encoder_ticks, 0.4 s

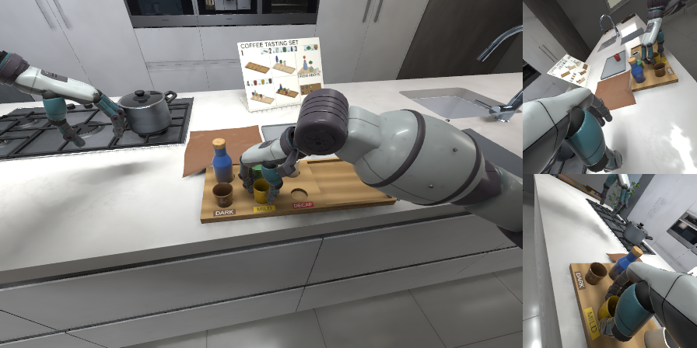R joints 96 42 -63 127 64 -76 29, 598 1 974, 0 0 -100, 64 77 0, 38, tips 22 27 153, 30 83 154, 5 89 154. L joints 92 70 -43 98 102 -80 -30, 697 424 1079, 0 0 -100, -58 82 0, 64, tips 22 -16 153, 30 -101 154, 6 -100 154. Torso joints 403. Base. Head 0 42. Camera 231 0 1361, 74 0 -67, 0 -100 0
3135,2526,1328,3495,2771,1184,2373,38,22,27,153,30,83,154,5,89,154,3095,2849,1563,3161,3213,1140,1702,64,22,-16,153,30,-101,154,6,-100,154,403,0,0,2048,2047,2525

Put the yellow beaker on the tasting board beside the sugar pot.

3130,2527,1326,3494,2766,1187,2371,24,23,51,147,30,70,150,6,79,151,3095,2848,1563,3161,3212,1139,1702,64,22,-15,153,30,-101,154,6,-100,154,403,0,0,2048,2046,2525
